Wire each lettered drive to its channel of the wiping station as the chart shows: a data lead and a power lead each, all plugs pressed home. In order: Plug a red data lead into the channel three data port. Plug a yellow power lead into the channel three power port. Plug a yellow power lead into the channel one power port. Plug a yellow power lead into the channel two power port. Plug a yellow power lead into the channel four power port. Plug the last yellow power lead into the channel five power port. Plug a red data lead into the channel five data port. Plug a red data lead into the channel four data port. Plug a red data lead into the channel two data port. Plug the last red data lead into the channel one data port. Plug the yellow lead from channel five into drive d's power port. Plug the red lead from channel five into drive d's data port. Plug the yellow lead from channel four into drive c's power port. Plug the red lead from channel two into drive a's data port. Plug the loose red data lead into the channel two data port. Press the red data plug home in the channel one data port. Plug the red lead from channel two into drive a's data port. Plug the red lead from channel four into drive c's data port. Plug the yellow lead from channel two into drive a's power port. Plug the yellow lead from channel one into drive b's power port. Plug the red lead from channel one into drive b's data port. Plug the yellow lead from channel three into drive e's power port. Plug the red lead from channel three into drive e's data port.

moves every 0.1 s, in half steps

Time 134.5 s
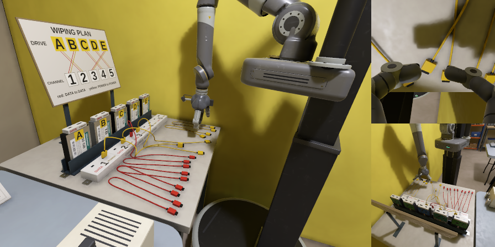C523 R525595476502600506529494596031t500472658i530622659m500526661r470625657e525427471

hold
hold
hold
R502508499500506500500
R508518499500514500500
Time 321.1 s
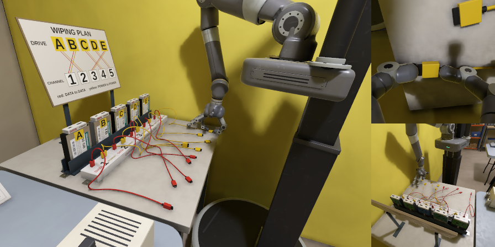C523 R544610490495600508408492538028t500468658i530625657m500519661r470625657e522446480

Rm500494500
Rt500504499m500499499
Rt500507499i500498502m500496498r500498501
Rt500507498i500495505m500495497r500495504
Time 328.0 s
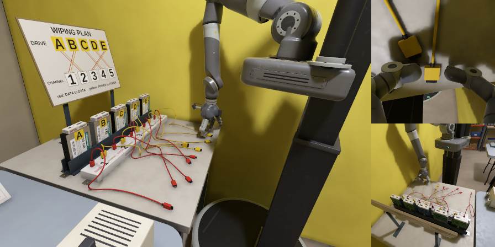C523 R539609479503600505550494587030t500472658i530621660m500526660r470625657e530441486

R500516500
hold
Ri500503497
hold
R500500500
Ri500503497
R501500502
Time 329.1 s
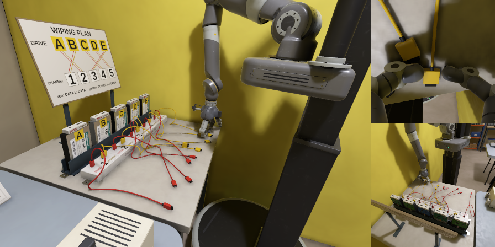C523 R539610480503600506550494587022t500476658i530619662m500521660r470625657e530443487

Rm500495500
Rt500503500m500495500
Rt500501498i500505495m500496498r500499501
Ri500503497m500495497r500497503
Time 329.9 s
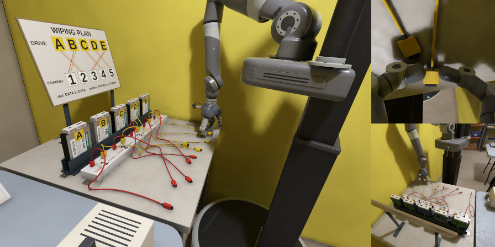C523 R539607480503600506550494587017t500478658i530616664m500517660r470620661e531440486

R500442500t500505498i500502498m500493497r500494505
R500450500i500502498m500492497r500493505
R500468500t500506497i500503498m500491496
R500484500i500503497m500490495r500496503
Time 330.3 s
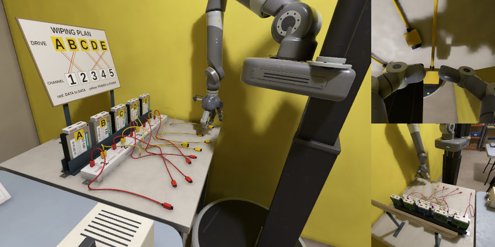C523 R539596480503600506550494587016t500478658i530613667m500517660r470612667e533429481

Rt500507497i500503498m500489495r500497502
Rt500508496m500488494r500496503
hold
R500502500t500509496i500500499m500487493r500496502
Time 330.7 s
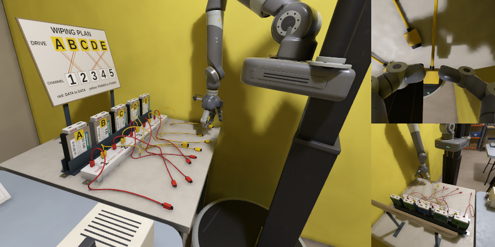C523 R539596480503600506550494587016t500478658i530614666m500517660r470608670e533428481

R500514500
R500528500t500510495i500499501m500485492r500497501
R500548500r500497502
R500560500i500502498m500484491r500496502
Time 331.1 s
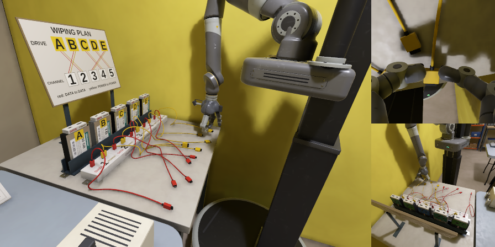C523 R539605480503600505550494587016t500478658i530611669m500517660r470604672e532435484

R500548500
R500526500t500508495i500501500m500487493
R502510499t500503499i500503498m500495498r500501499
Rt500499500m500501500r500502499
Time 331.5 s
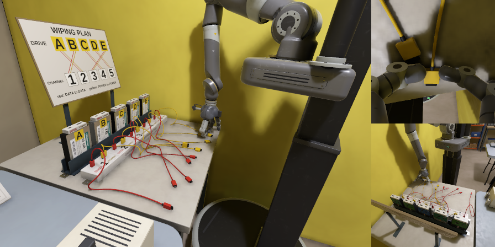C523 R539610480503600505550494587016t500478658i530609669m500518661r470602673e531443487

Rt500497501m500502500
Rt500496501m500504500r500501500
Rt500495500m500504500r500501500
Rm500503500
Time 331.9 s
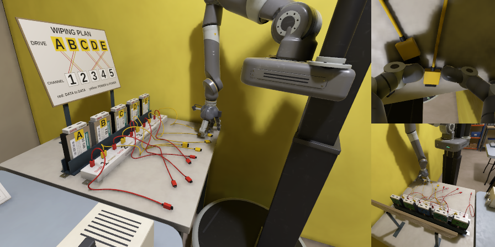C523 R539610480503600506550494587024t500474658i530610669m500521660r470604672e530443487

Rt500498500
hold
R504500499
R505502496t500506500i500514488m500495500r500521485
Rt500507500
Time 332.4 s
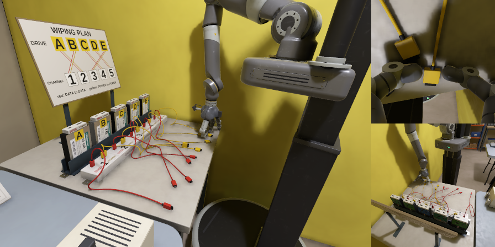C523 R540610480503600506550494587024t500474658i530613667m500521661r470609669e531443487

Rm500494499
Rt500500499m500499499
Rt500502498i500499501m500494497r500499500
Ri500497503r500497502
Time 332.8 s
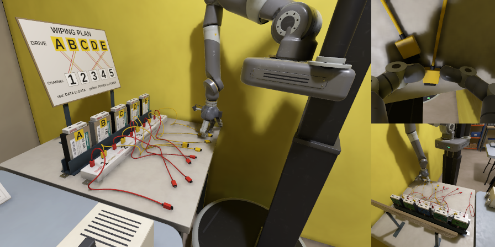C523 R540610479503600506550494587019t500477659i530624657m500519661r470624657e531443488

R500498500t500503498r500496503
R500488500i500495504r500495504
R500474500i500494504
R500454500t500504498i500494505m500494497r500495504
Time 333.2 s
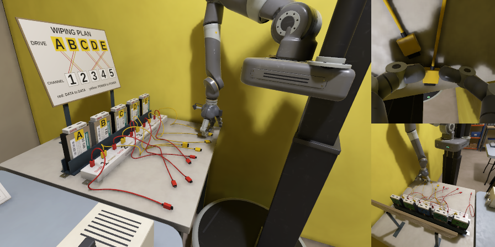C523 R540607479503600505550494587017t500477658i530618662m500518660r470618662e532440486

R500442500i500496503m500493497r500495504
R500452500t500505498i500496503m500492497r500495504
R500468500i500496503r500495503
R500484500t500506497i500496503m500491496r500496503
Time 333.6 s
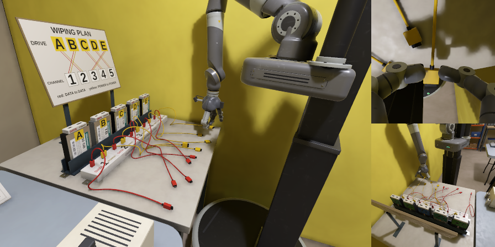C523 R540597479503600506550494587016t500478658i530613666m500517660r470612667e534429482

Rt500507497i500496503m500490495r500497502
Rt500508497i500496502m500489495r500497502
Rt500508496i500496502m500488494r500496502
R500502500
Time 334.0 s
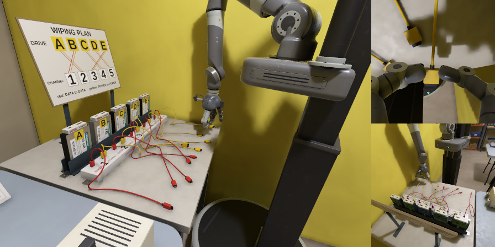C523 R540596479503600506550494587016t500478658i530607670m500517660r470607670e534429481

R500514500t500509496i500497502m500486493r500497502
R500528500t500509495i500497502m500485492r500497502
R500548500
R500560500t500510494i500497502m500483491r500496502e483562524
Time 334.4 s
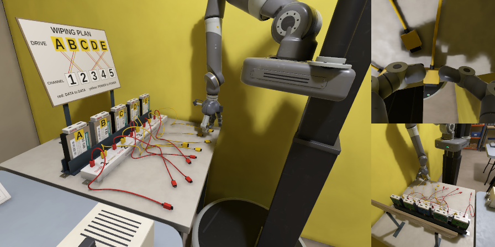C523 R540603479503600505550494587016t500478658i530604671m500517660r470605671e532435484

R500548500t500511495i500496502r500496502
R500526500t500508496i500497501m500487493
R500510500t500503499i500501500m500495498r500501500
Rt500499500i500503499m500501500r500503499
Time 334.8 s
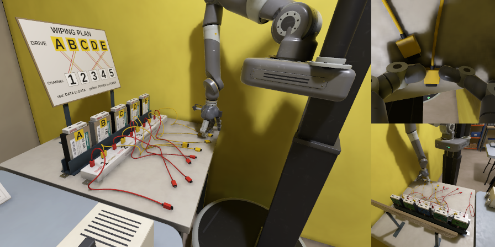C523 R540609479503600506550494587016t500478658i530603672m500518661r470603673e530443487

Rt500497500i500502499m500502500
Rt500496500m500504500
Rt500495500m500504500
Rt500497500m500503500r500501499
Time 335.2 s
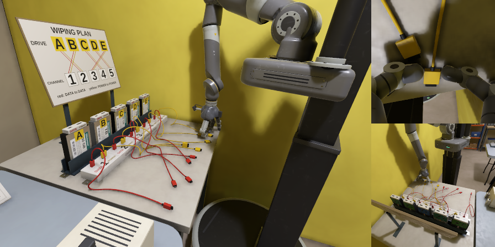C523 R540610479503600506550494587024t500474658i530604672m500521661r470605672e530443487

hold
hold
R504500499r500499500
R506500498t500506500i500521485m500495499r500520486
Rt500507500m500494499
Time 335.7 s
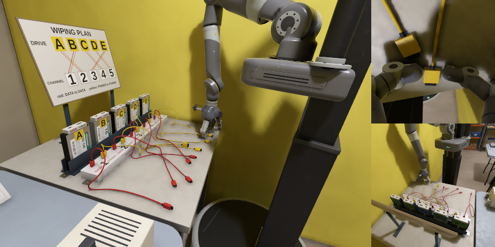C523 R540610479503600506550494587025t500474658i530605671m500522661r470605671e531443487

Rt500506500
Rt500499500m500499500
Rt500501498i500499501m500495497r500499501
Ri500496504r500496503
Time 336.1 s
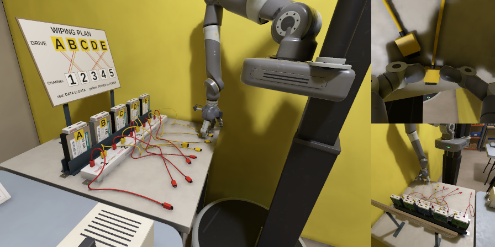C523 R540610479503600506550494587018t500477658i530624657m500518660r470624657e531443487

R500500500t500503499i500495504m500495498r500495504
R500490500t500503499i500497503r500495504
R500474500i500499501m500495499r500495504
R500454500t500504498i500501499m500493497r500494504
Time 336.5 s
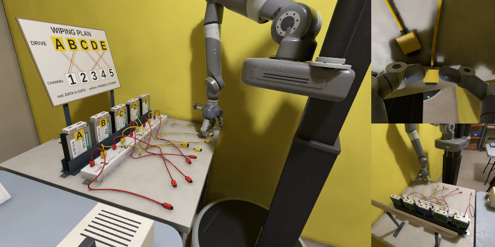C523 R540607479503600506550494587017t500478658i530618663m500517660r470618663e531440486

R500442500t500505498i500500499m500492497r500494504
R500450500i500499501r500495503
R500468500t500506497i500495503m500491496r500496503
R500486500t500507497i500493505m500490495
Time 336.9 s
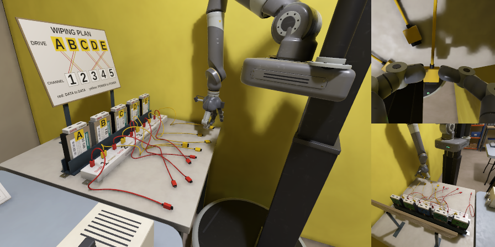C523 R540597479503600506550494587016t500478658i530618663m500517660r470611667e534429481

Rt500508497i500497502m500489495r500497502
Rt500508496m500488494r500496502
hold
R498498501500498500500t500509496i500504497m500486493r500497502
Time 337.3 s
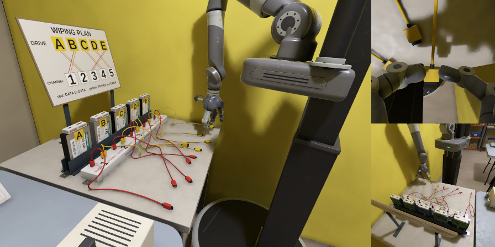C523 R540596479503600506550494587016t500478658i530610669m500517661r470607670e534429481

R488494502500490500500t500509495m500485492r500497502
R475488503500478500500
R455478505502458499500t500511494i500502498m500483491r500496502
R438468507502440499500
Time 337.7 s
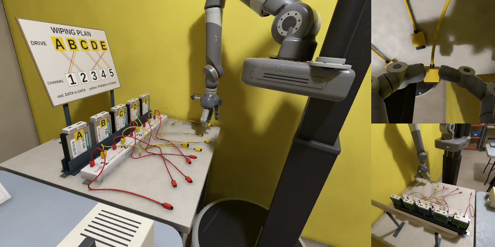C523 R535593480502600506533493594016t500478658i530609670m500517661r470604672e531426476

R428464507501432502500i500502498m500482490r500496502
R425462510501430502500
R425462510503428501500t500512493i500504498m500481489r500496502
R424462508503428501500
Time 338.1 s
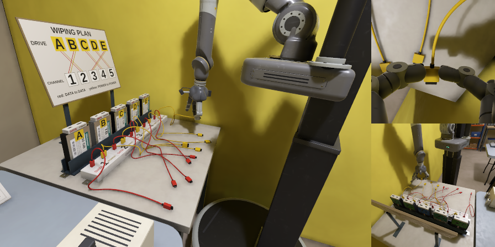C523 R518585482497600507479492597016t500478658i530606672m500517661r470600673e528418465

R424462508501428502500t500513493i500503498m500480489r500496502
R425462512499430503500i500499500
R425462512499430503500
R425462510501430502500i500497502m500480488r500498501
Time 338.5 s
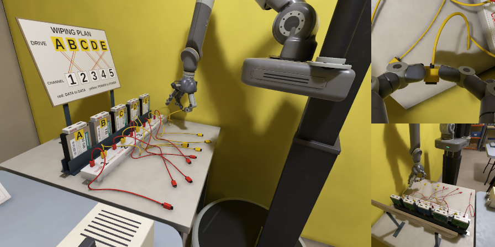C523 R501576484492600504430491571016t500478659i530607671m500517661r470596675e533414465

R425462510499430503500i500494503
R425462510499430503500
R425462512499428503500i500497502
R423462511497428503500i500496502
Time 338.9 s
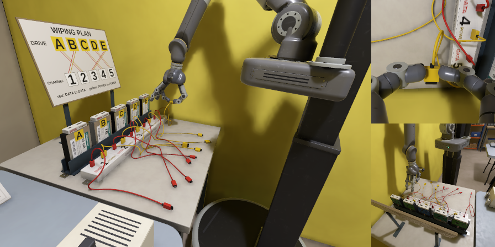C523 R486569486490599500405490529016t500478659i530601674m500517661r470595676e539414471

R423462511497430503500
R423462511497430503500i500499500
R423462511496428501500i500499500
R423462511498428501500
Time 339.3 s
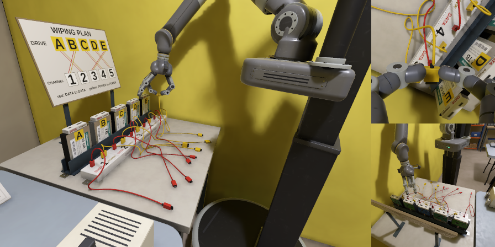C523 R466559488491599491406489468016t500478659i530599675m500517661r470595676e541421480

R422464509499430503500i500497501
R422462509496428501500
R422462509498428501500
R422464509498428501500
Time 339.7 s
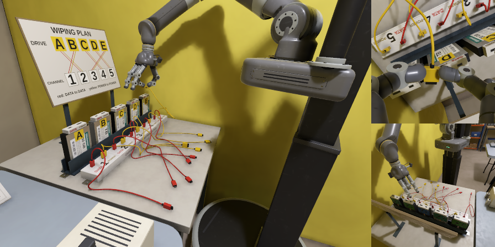C523 R449550490497599486437487423016t500478659i530596676m500517661r470595676e534431483

R428468507497430499500
R439478504497436497500
R475512497496454489500
R513548490494470479500
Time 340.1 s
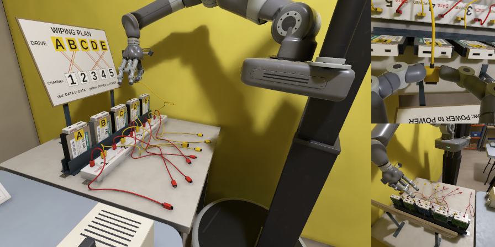C523 R437546491506599484476486404016t500478659i530596676m500517661r470595676e522444479

R539570485494480474500
R545578483496488474500
R537578485496492480500
R522570491498496488500
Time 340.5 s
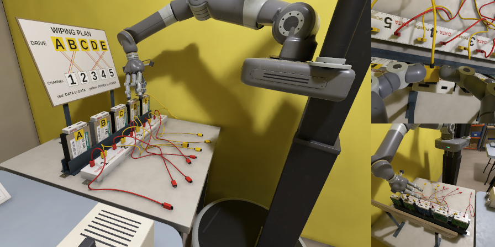C523 R446563488527594481487484402016t500478659i530596676m500517661r470595676e514458476

R502544499
R485516506503502501500
R481496505505506507500e502502506
R483486505506508510500
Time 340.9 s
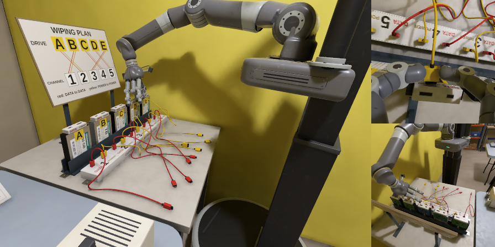C523 R445569488528594482485485402016t500478659i530596676m500517661r470595676e512463476

R481480507505510513500
R480482508505510513500
R481484505508510514500
R483486505508510514500
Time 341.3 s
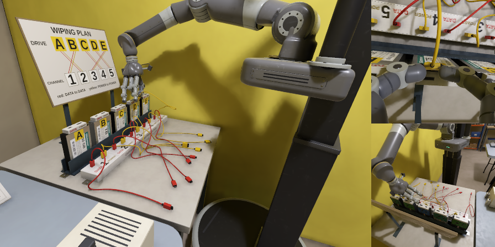C523 R441565489517597485479488403016t500478659i530596676m500517661r470595676e516457478

R486482503504508511500
R489478504505506507500
R485474506514506503500
R481478507519508499500
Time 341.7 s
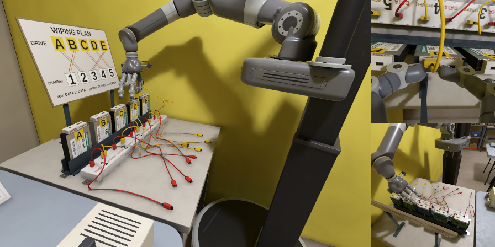C523 R437561491511599491474494404016t500478659i530596676m500517661r470595676e517451478

R486486503514504499500
hold
hold
hold
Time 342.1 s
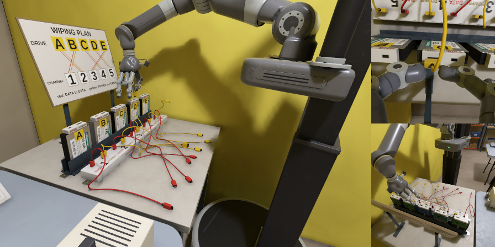C523 R436559491511599497472500404016t500478659i530596676m500517661r470595676e516449475

R499500498
R499500498
R499500498
hold
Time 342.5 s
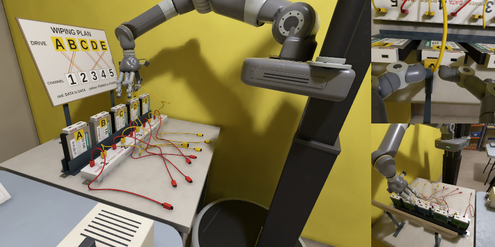C523 R436559491511599497472500404016t500478659i530596676m500517661r470595676e516449475

hold
hold
hold
R500506500502502493500
R498510501503504490500
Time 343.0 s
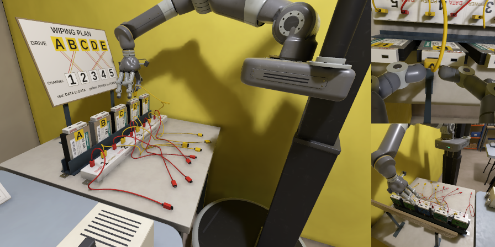C523 R436559491513599497472501404016t500478659i530596676m500517661r470595676e514451474

R496512500502502493500
R496506501
R501504502
hold
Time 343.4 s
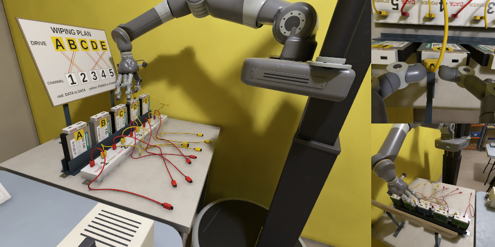C523 R435561491517599497471502404016t500478659i530596676m500517661r470595676e512454472

R500500500
hold
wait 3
R501500502
hold
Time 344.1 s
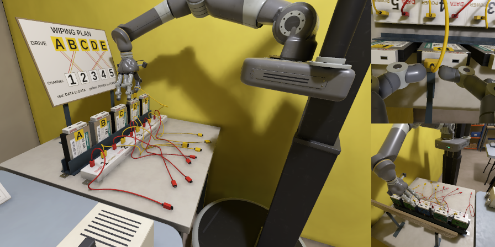C523 R435561491516599498471502404016t500478659i530596676m500517661r470595676e512454472

hold
hold
hold
R500502500
R500504500
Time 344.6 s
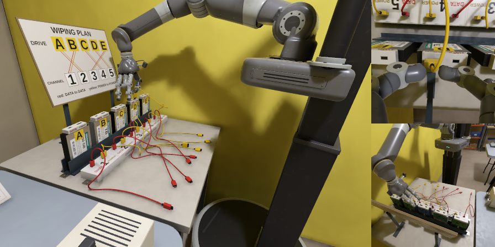C523 R435562492516599498471502404016t500478659i530596676m500517661r470595676e512454472

R497504499
R497504499
R498504501
R497508499
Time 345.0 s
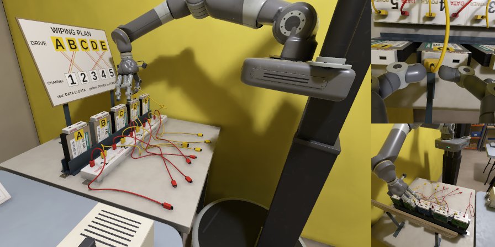C523 R435562491517599498471502404016t500478659i530596676m500517661r470595676e511455472

R499510498
hold
hold
R499508498
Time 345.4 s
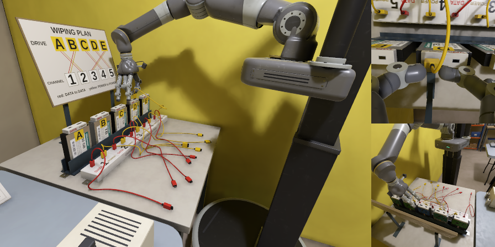C523 R435563491516599498471503404016t500478658i530596676m500517661r470595676e511456472

hold
hold
R501510497t500515492m500477486
Rt500519489m500471481
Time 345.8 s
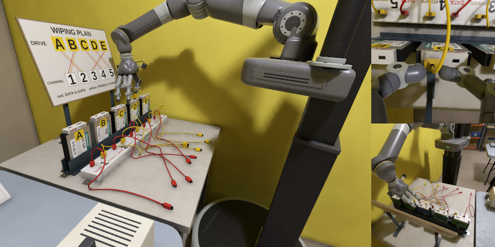C523 R435563491516599498471503404016t500478658i530596676m500517661r470595676e511456472

R500514496t500519488i500499500m500470480
R500518496
R500520496
R500522496
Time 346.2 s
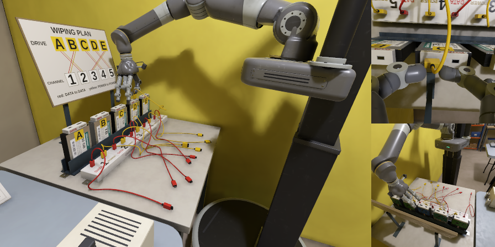C523 R434563491516599498471503404016t500479658i530594676m500518661r470595676e511456471

hold
R502516495
hold
hold
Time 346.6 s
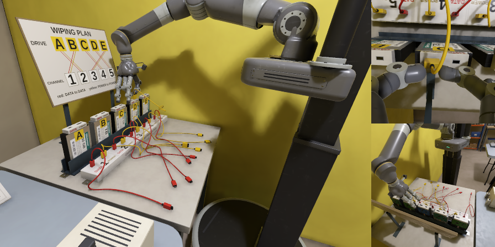C523 R434564491516599498471503404016t500478658i530594676m500517660r470595676e511456471

R500508496
R499500496t500515492m500477486
R499498496t500505497m500491496
Rt500499500m500501500
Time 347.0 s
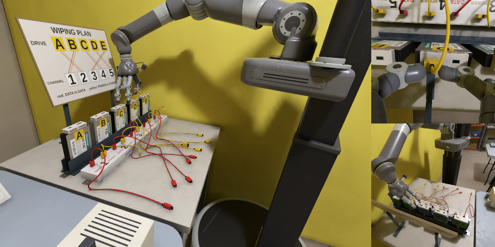C523 R434564491517599498471503404016t500478658i530594676m500517661r470595676e511456471

Rt500498500m500502500
Rt500496500m500504500
Rt500497499m500504500
Ri500502499m500503500r500502499
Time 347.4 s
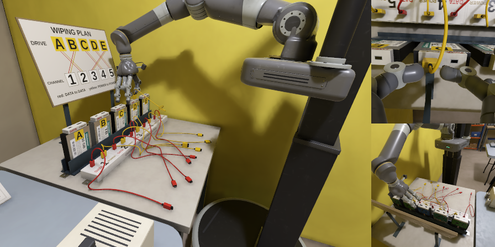C523 R434564490516599497471502404022t500475658i530594676m500520661r470595676e511456471

Rt500501500i500514493r500514492
Ri500517491r500517491
Rt500502500i500520488r500516490
Ri500517488r500513491
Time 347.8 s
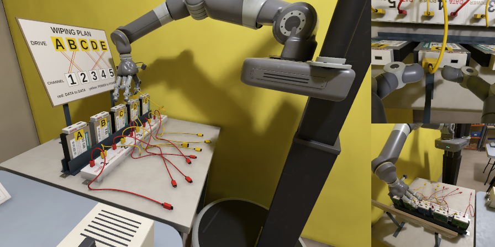C523 R434564491516599498471502404023t500475658i530609669m500521661r470609668e511456471

Rr500511492
hold
R500498500t500497499m500504499r500505496
R500488500t500496499i500502498r500503498
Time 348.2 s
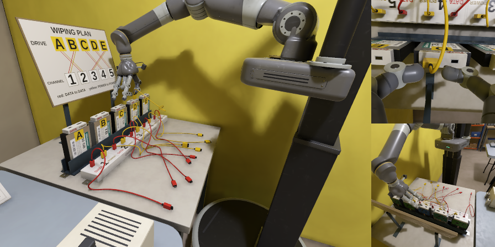C523 R434564491516599497471502404024t500475658i530622659m500522660r470622659e511456471

R500472500
R504452500t500498500r500501499
R511438496500498500500i500501499
R531446479500488500500r500501499
